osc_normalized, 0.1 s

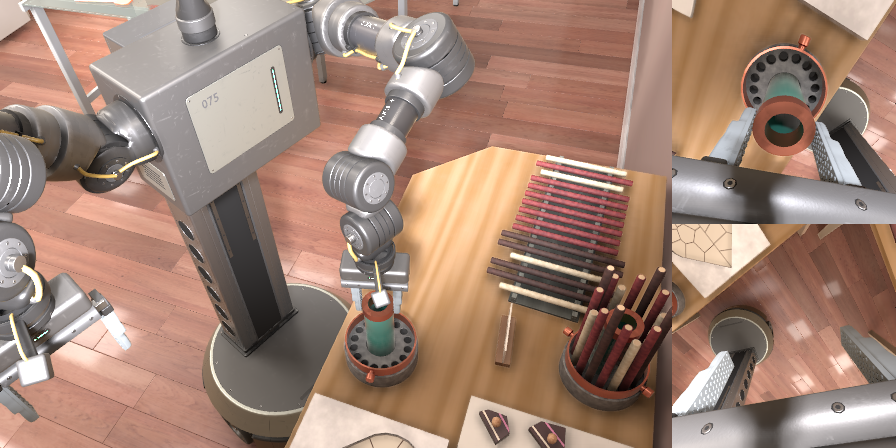R 420 -479 1249, 0 0 -100, 0 -100 0, 110. L 486 -47 976, 0 0 -100, -81 -58 0, 57. Base. Camera 901 -459 1813, -53 44 -73, 71 70 -10

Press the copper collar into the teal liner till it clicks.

[0.000, 0.000, 0.000, 0.000, 0.000, 0.000, -1.00, 0.000, 0.000, 0.000, 0.000, 0.000, 0.000, 0.16, 0.000, 0.000, 0.000]
